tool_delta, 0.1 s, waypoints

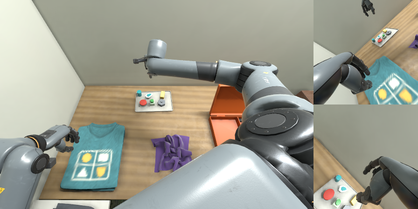R -40 514 596, -1 100 1, -21 -1 98, 35, tips 17 11 123, 27 82 125, 6 44 75, -13 40 66. L -328 528 190, 0 100 -2, -13 -2 -99, 14, tips 17 -31 124, 25 -62 125, 6 -62 125, -14 -63 121. Base. Camera 800, 0 81 58, 100 0 0

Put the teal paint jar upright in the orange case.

R499499511498500500501t500500500i500500500m500500500r500500500 L501500511500499500499t500500500i500500500m500501500r500500500 B500500500
